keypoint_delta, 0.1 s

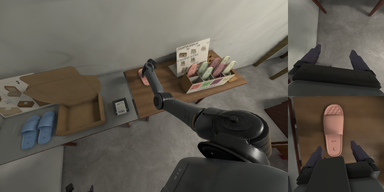R 32 727 666, -12 93 34, 89 -6 46, 94. L -341 718 -202, -35 93 13, 91 30 29, 94. Base. Head -49 60. Camera 1586, 0 87 50, 100 0 0

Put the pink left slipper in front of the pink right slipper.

R490520502498498504509508481 L500500500 B500500500
